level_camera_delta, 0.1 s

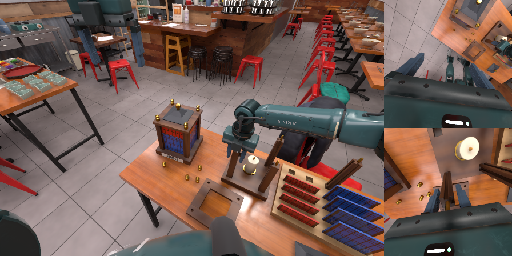R 164 482 378, 0 100 0, 87 0 -49, 38. L -183 133 401, 0 100 0, 99 0 -17, 110. Base. Camera 643, 0 66 75, 100 0 0

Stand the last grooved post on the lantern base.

R500456500500500500500 L500500500 B500500500
